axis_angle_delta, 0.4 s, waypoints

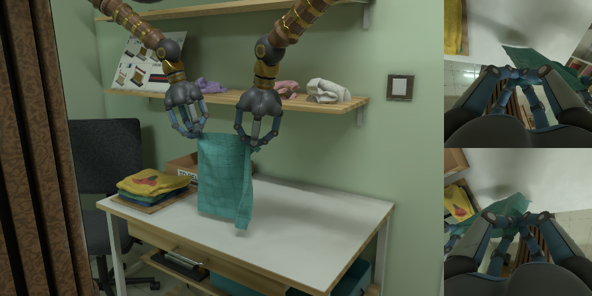R 564 -122 312, 8 25 -96, -87 -45 -19, 2, tips 0 -13 175, 10 -4 172, 2 9 172, -9 1 173. L 565 114 310, 8 -25 -96, 87 -46 20, 2, tips 0 12 176, 9 2 174, 0 -10 174, -11 -1 175. Base. Camera -357 -725 617, 76 59 -28, 61 -79 -4

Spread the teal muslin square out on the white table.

right position: -1.2 -0.1 0.7; rotation: 0.12 0.99 -0.03 2.9; gripper: 0.0; thumb: 0.0 1.5 -1.0; index: -2.1 0.4 -1.4; middle: -0.2 -1.9 -1.4; ring: 2.0 -0.1 -1.4
left position: -1.1 -0.1 0.7; rotation: -0.01 0.98 0.18 3.0; gripper: 0.0; thumb: 0.0 -1.7 -1.1; index: -2.4 -0.1 -1.7; middle: 0.0 2.5 -1.8; ring: 2.4 0.1 -1.7
base: 0.0 0.0 0.0
